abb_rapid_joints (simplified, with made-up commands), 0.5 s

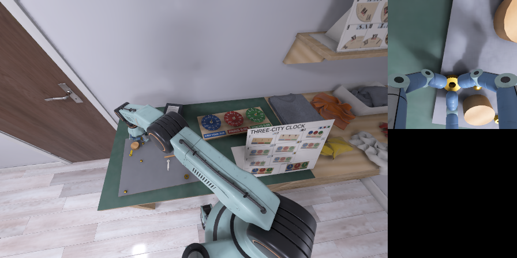R joints -43 72 43 -4 62 -121, 496 473 14, 0 0 -100, -97 26 0, 19, tips 0 -18 132, 15 8 132, -16 8 132. Torso joints 313. Base. Head -7 56. Camera 40 201 734, 56 -7 -83, -13 -99 0
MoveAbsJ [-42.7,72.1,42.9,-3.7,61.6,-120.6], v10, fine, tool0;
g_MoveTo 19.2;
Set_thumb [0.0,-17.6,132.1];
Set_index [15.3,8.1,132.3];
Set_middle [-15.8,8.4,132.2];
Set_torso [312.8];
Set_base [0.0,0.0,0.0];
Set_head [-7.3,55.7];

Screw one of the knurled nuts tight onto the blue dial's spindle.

MoveAbsJ [-41.6,66.9,49.7,-3.7,60.0,-121.6], v60, fine, tool0;
g_MoveTo 4.4;
Set_thumb [0.0,-15.9,131.2];
Set_index [12.1,7.0,131.4];
Set_middle [-12.8,7.3,131.3];
